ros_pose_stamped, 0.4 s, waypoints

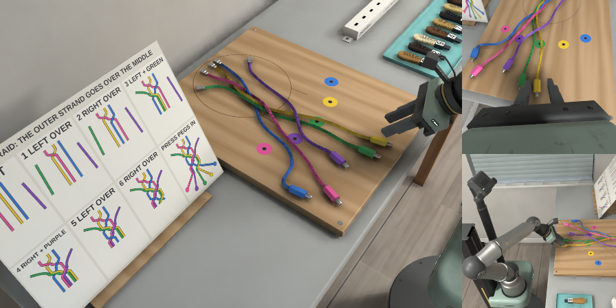R 353 119 57, 63 18 -75, 27 -96 -1, 34. Camera 184 870 751, 41 -52 -75, -79 -61 0
pose: {position: {x: 0.3535, y: 0.1193, z: 0.0567}, orientation: {x: -0.927, y: -0.128, z: -0.350, w: 0.052}}
gripper: {position: 0.0339}

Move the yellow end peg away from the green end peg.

pose: {position: {x: 0.3594, y: 0.1284, z: 0.0167}, orientation: {x: -0.931, y: -0.105, z: -0.349, w: 0.038}}
